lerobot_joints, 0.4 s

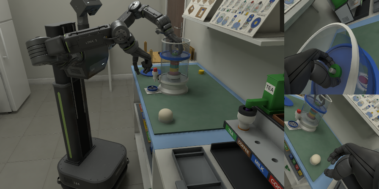R joints 136 63 -118 99 121 -65 -17, 503 -261 290, 0 0 -100, 66 75 0, 19, tips 13 24 104, 20 55 105, 6 56 105, -8 34 55, -18 33 50. L joints -31 135 37 108 102 -45 39, 541 219 254, 1 0 -100, -98 21 0, 34, tips 13 -16 104, 20 -62 105, 5 -63 105, -9 -36 47, -18 -35 42. Torso joints 638. Base. Camera 814 -1079 603, -32 84 -43, 94 35 -1
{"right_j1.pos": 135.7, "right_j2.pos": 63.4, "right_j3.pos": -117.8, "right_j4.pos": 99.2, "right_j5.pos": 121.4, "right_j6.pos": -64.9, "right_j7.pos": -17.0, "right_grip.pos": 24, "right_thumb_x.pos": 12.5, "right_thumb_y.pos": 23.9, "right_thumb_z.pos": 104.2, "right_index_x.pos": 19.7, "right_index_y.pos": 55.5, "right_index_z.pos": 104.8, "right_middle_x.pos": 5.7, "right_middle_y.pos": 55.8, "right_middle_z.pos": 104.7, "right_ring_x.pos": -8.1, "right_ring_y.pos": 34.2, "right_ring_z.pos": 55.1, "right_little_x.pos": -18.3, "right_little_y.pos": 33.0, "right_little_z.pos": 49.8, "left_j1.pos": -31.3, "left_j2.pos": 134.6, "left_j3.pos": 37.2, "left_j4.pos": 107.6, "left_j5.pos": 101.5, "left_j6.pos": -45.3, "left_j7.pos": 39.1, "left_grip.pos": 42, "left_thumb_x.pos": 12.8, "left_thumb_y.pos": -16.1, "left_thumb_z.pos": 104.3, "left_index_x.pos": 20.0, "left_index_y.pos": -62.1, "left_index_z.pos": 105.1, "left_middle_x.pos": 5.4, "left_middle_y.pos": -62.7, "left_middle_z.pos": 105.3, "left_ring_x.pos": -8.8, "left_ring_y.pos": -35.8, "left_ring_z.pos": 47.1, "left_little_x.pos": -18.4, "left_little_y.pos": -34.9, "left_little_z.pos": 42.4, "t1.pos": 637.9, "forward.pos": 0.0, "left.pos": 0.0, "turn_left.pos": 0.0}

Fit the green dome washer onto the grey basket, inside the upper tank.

{"right_j1.pos": 135.7, "right_j2.pos": 63.4, "right_j3.pos": -117.8, "right_j4.pos": 99.2, "right_j5.pos": 121.4, "right_j6.pos": -64.9, "right_j7.pos": -17.1, "right_grip.pos": 24, "right_thumb_x.pos": 12.6, "right_thumb_y.pos": 23.9, "right_thumb_z.pos": 104.2, "right_index_x.pos": 19.7, "right_index_y.pos": 55.5, "right_index_z.pos": 104.8, "right_middle_x.pos": 5.7, "right_middle_y.pos": 56.0, "right_middle_z.pos": 104.7, "right_ring_x.pos": -8.1, "right_ring_y.pos": 34.4, "right_ring_z.pos": 55.0, "right_little_x.pos": -18.0, "right_little_y.pos": 33.0, "right_little_z.pos": 49.2, "left_j1.pos": -31.3, "left_j2.pos": 134.7, "left_j3.pos": 37.1, "left_j4.pos": 107.7, "left_j5.pos": 101.3, "left_j6.pos": -45.2, "left_j7.pos": 39.3, "left_grip.pos": 56, "left_thumb_x.pos": 12.1, "left_thumb_y.pos": -8.8, "left_thumb_z.pos": 104.4, "left_index_x.pos": 20.2, "left_index_y.pos": -68.7, "left_index_z.pos": 105.2, "left_middle_x.pos": 5.4, "left_middle_y.pos": -70.2, "left_middle_z.pos": 105.3, "left_ring_x.pos": -8.8, "left_ring_y.pos": -34.8, "left_ring_z.pos": 48.1, "left_little_x.pos": -17.9, "left_little_y.pos": -34.4, "left_little_z.pos": 42.7, "t1.pos": 637.8, "forward.pos": 0.0, "left.pos": 0.0, "turn_left.pos": 0.0}
